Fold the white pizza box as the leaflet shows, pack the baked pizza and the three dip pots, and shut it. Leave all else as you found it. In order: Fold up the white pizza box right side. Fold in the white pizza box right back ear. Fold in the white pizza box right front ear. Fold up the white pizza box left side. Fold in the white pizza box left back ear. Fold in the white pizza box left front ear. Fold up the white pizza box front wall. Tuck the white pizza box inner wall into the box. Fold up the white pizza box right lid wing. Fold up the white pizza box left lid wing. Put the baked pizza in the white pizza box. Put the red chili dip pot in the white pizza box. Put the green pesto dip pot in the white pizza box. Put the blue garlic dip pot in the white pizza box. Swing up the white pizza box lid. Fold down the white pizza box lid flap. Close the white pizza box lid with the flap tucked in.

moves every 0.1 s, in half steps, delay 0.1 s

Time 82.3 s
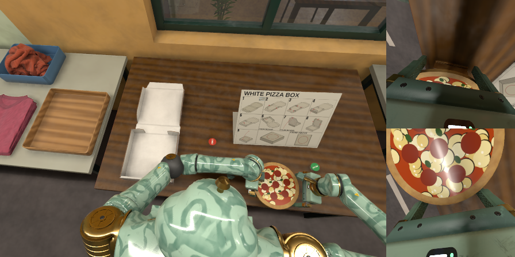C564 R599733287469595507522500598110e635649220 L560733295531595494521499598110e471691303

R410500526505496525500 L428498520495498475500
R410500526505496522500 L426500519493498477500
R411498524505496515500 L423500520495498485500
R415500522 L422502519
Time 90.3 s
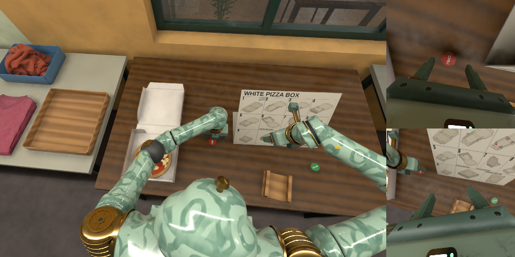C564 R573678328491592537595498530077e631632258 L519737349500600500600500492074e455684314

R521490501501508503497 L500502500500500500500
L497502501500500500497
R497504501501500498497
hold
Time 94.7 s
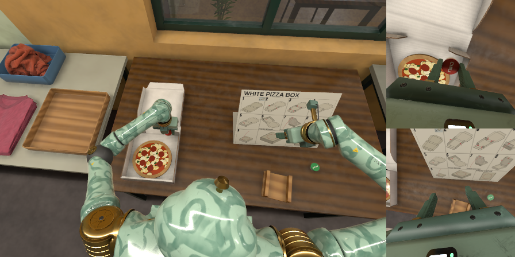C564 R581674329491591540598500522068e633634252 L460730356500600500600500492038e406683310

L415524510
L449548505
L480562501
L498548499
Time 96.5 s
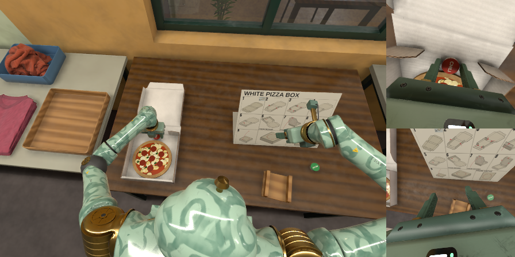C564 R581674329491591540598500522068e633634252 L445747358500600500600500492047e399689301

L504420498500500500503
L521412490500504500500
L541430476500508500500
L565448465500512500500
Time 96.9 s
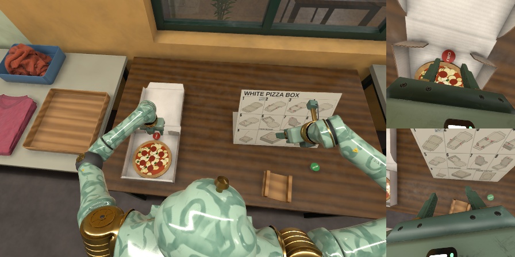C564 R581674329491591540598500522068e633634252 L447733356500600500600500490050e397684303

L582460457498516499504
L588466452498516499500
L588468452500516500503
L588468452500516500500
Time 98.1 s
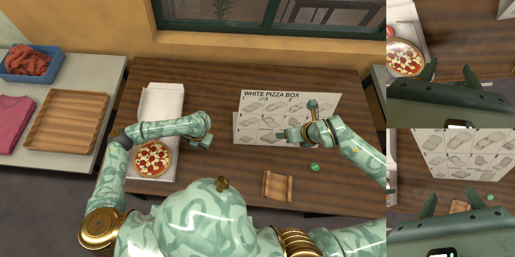C564 R581674329491591540598500522068e633634252 L501710328500600500590500457068e428671321

L583470456499516497500e581476507
L552482471e552490500
L519494489
L499500497500500500500
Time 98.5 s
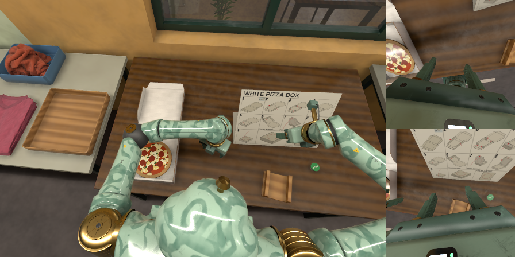C564 R581674329491591540598500522068e633634252 L515704321500600500586500449068e443666323

L498502499
hold
R501504498 L500504500
R500512500498500499500e501514506 L500512500e495492508
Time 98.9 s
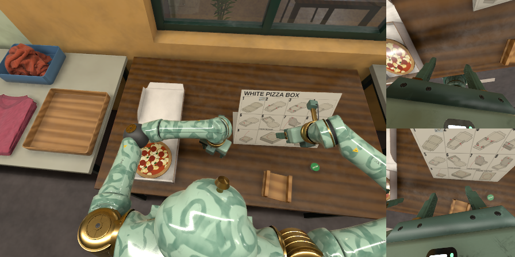C564 R581674329491591540598500522068e633634252 L515704321500600500586500449068e444666323

R499526502e502542511 L499526502e492488516
R499542502e506566513 L499542502498500499500e492494521
R502554501e505572510 L499552502e494506520
R500556500e505570510 L500554500e497516519
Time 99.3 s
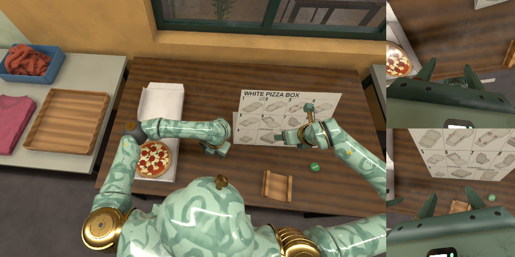C564 R581681329491592539598500522068e634641254 L515711321500600500586500449068e443665326

R500552500e505566510 L500550500e500520519
R500548500e504562509 L500548500e501522517
R500542500e504556509 L500542500e501522517
R498542499e504556509 L498542499e501522517
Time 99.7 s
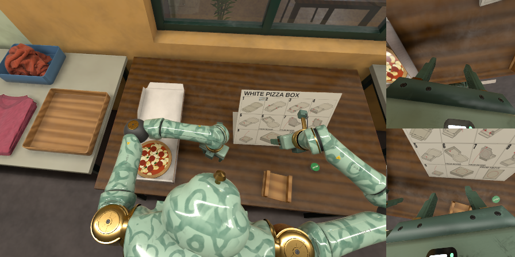C564 R581691329491591540598500522068e635656256 L515721321500600499586500449068e442670329

R498540496e504556509 L498540499e503520518
R499538497e504558509 L498538499e504514519
R499528497e504554512 L501526498e505506518
R499512497e501536510 L499512497502500501500e505494510
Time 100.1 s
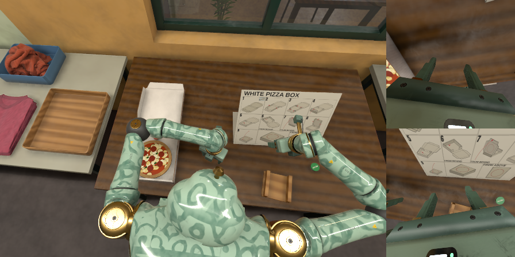C564 R581699329491591540598500522068e635667257 L514729321500600499586500449068e443674333

Le503488502
L499500497
hold
hold
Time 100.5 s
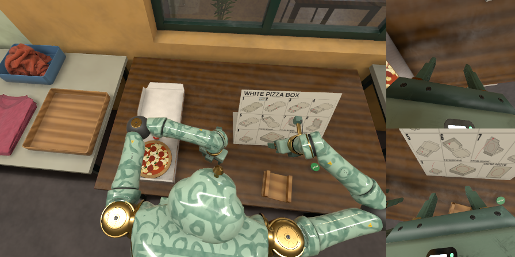C564 R581699328491591540598500522068e636672259 L514729321500600500586500449068e443672334

hold
B500498501
B499494503
B498489505
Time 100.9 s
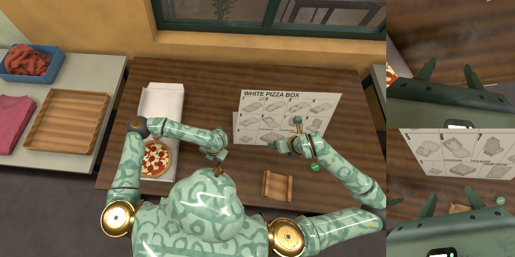C564 R581700329491591540598500522068e636672259 L515730321500600500586500449068e443673334

B498484507
B498479509
B497475512
B496471514
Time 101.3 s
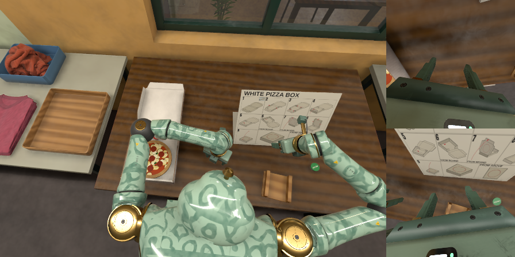C564 R586700329490591539597500524068e641672260 L520730320500600500587500451068e447673332

B496467516
B495462517
B495458519
B495455521
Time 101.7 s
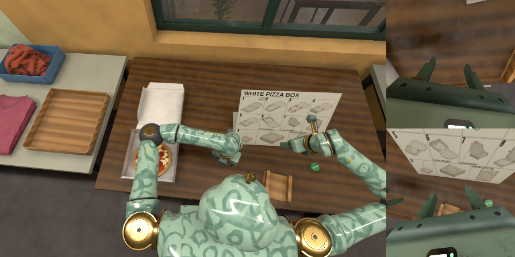C564 R595700330488591539596500529068e653672263 L529730317500600500590500456068e456673326

B494453522
B494450523
B494448524
B494446525
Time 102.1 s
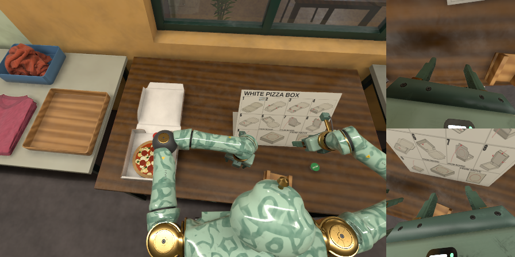C564 R607700331486591538594500535068e669672269 L543730315500600500592500462068e469673319

B493444526
B493443526
B493442526
B494442527
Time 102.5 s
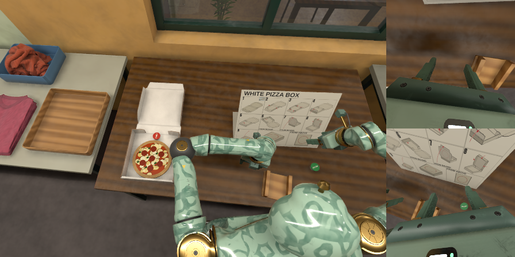C564 R622700334483591537591500542068e688672277 L559730313500600500595500468068e485673312

B494442527
B493443526
B493444526
B494446525
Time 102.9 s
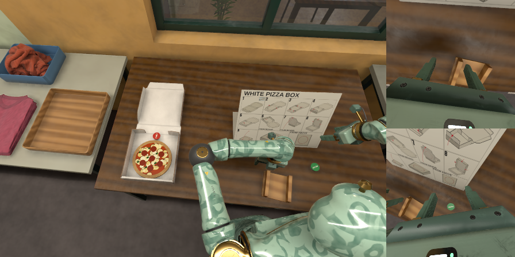C564 R637700339480591535587500549068e708672286 L576730313500600500597500476068e502673306

B494447524
B494450523
B494452522
B495455521
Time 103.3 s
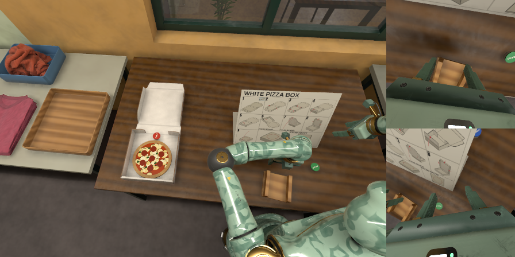C564 R650700344478591534584500555068e724672296 L591730313500600500599500483068e518673301

B495458520
B495462518
B496466516
B496470513
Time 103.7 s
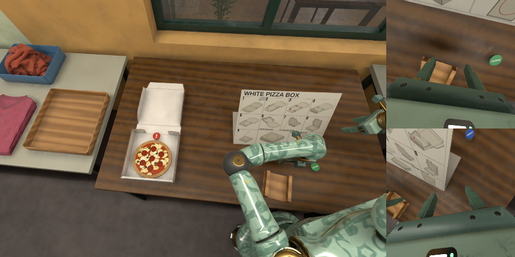C564 R660700348476591533581500559068e737672305 L603730315500600500599500488068e531673298

B497475511
B497479510
B498484508
B498488505
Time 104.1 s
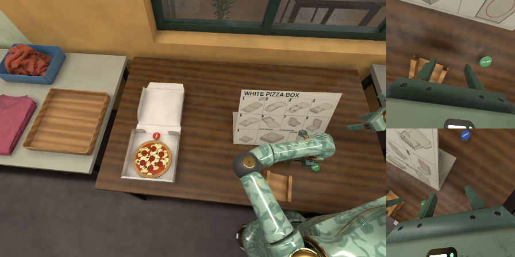C564 R666700351475591532579500562068e745672311 L610730316500600500600500492068e539673297

B499493503
hold
hold
hold
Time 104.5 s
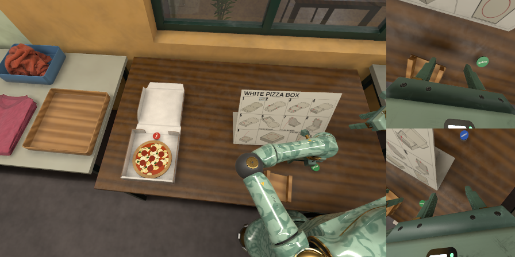C564 R667700352475591532578500563068e747672313 L611730316500600500600500492068e542673297

hold
hold
hold
R506520535500494500500 L515502498
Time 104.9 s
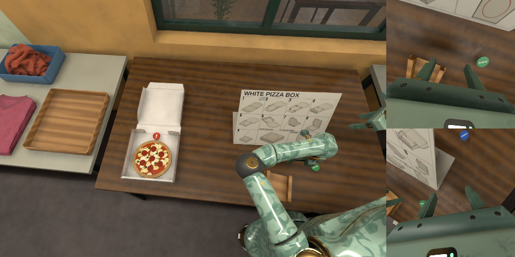C564 R667700352475591532578500562068e747672313 L611730316500600500600500492068e541673297

R514540571500488500500 L533504497
R521550589500486500500 L542506498
R521548589500484500500 L540506497
R518548587502484501500 L539504494
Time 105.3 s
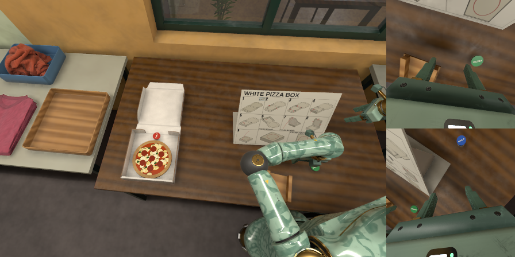C564 R670707366472592529573500569068e747674314 L618730316499600500600501492068e546673298

R518548587503486499500 L541504495
R513548587503486499500 L541504495
R507546585502488501500 L540504497
R493546581502490501500 L538506496
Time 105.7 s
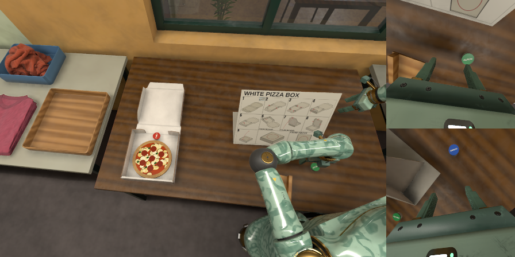C564 R673717384469592526565500576068e742678319 L626731315499600500600501492068e554673301

R479544577503492499500 L540506497501502498500
R462542571503494499500 L541504495
R449540565503496499500 L538504496
R437538562 L533510497
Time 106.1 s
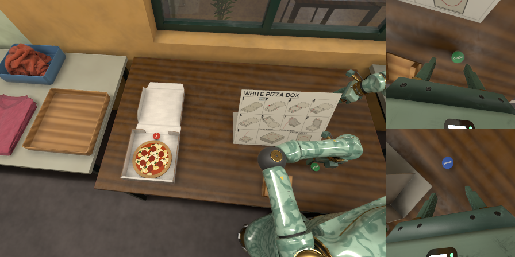C564 R667725400468592524561501580068e731682328 L634732314500600500600500491068e562673302

R429538559 L525518497
R432542551 L515528498
R443546542 L507532497
R465532525 L502524497
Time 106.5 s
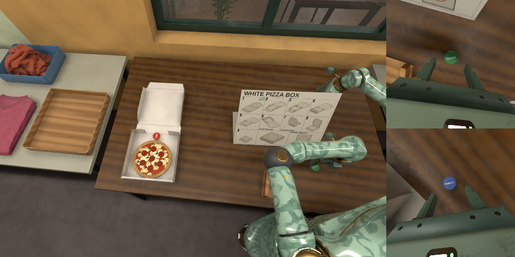C564 R654734411468592524560501580068e714686337 L639736314500600500600500492068e567675303

R486514510
hold
hold
hold
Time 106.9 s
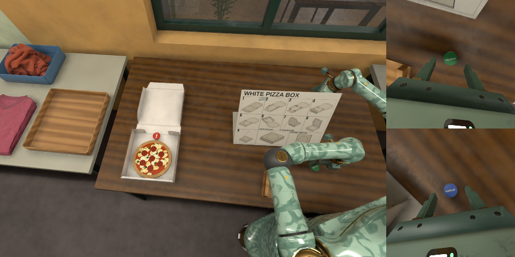C564 R651737413468591524560500580068e708688338 L639738314500600500600500492068e568677302

R493524500500500500497 L500526500500500500497
R487546501 L499550497
R489554502500500500497 L499556497500500500497
R493540503 L501544498
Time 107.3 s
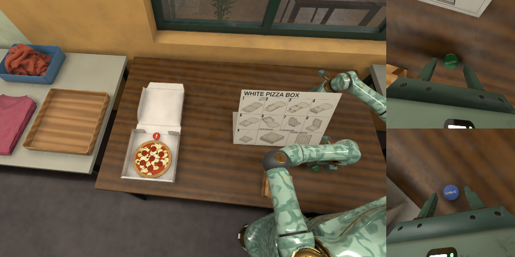C564 R649743413468591524560500580062e706690338 L639744314500600500600500492062e568681302

R498524499502500501497 L501526498500500500497
hold
R500502500500500500497 L498502499500500500497
R500500500
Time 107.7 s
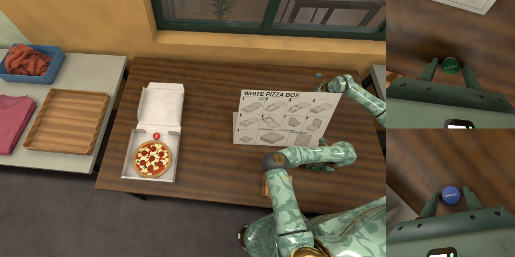C564 R649747414467591525560500580056e705692338 L639748314500600500600500492056e568685302

R498500499500500500497 L501500498500500500497
hold
R501502498500500500497 L501500498500500500497
hold
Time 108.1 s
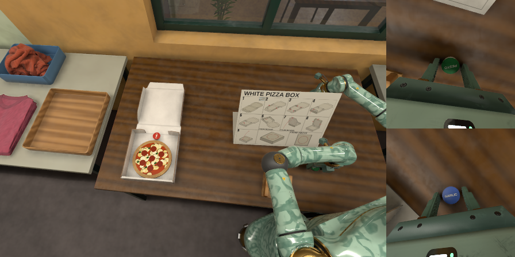C564 R648747414467591524560500580050e705692338 L639748314500600500600500492050e568685302

R501502498501500498497 L500502500500500500497
L500502500
R500500500500500500497 L500502500500500500497
hold
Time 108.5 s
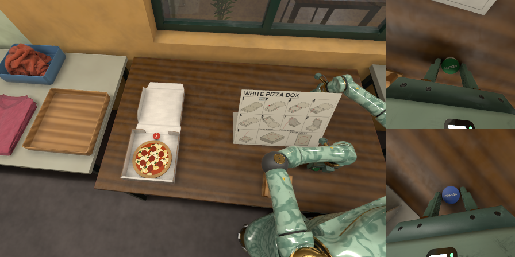C564 R649747414468591525560500580044e705692338 L639748314500600500600500492044e568685302

R498500499500500500497 L499502497500500500497
L499502497
R501500498500500500497 L500502500500500500497
L500502500
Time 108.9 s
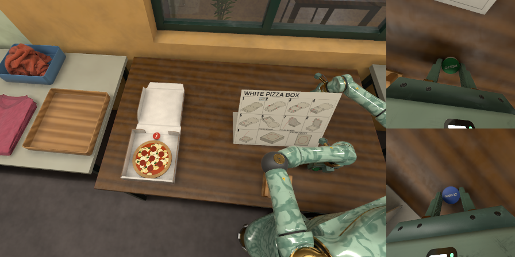C564 R648747414468591525560500580039e705692338 L639748314500600500600500492040e568685302

R500502500500500500497 L501502498500500500497
hold
hold
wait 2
R506462494 L500474500
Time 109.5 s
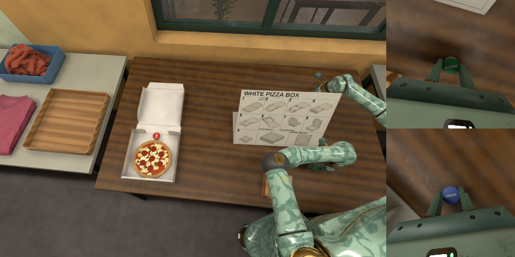C564 R649747414468591524560500580038e704692338 L639748314500600500600500492038e568685302

R515426488 L500446500
R535418470500504500500 L498430499
R556438453500506500500 L498434499
R571450445499508502500 L491444504500498500500
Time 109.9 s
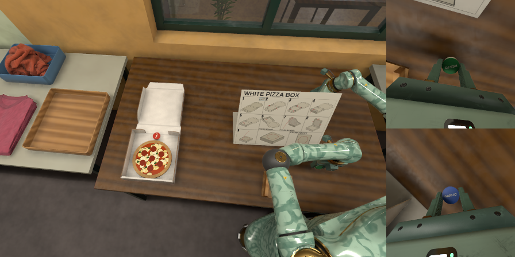C564 R652735411468591525561500579038e711687337 L639739314500600500600500492038e568678302

R573452442499508502500 L479456508500496500500
R568454439497508501500 L461474513500492500500
R561454434498508499500 L447488516500490500500
R550454430498510499500 L439494521500488500500
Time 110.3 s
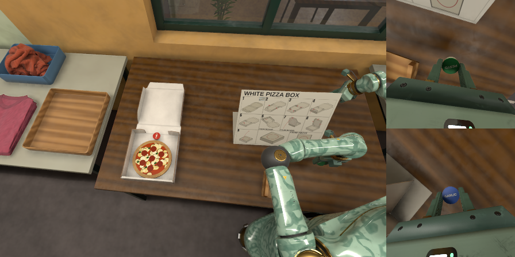C564 R667725400469591527566500576038e730682329 L635729316500600500600500495038e563671302

R539454425500510500500 L437496521500488500500
R524456418499510502500 L436498523500488500500
R511456412497512501500 L437500521499486502500
R497456408497514501500 L437500521499486502500
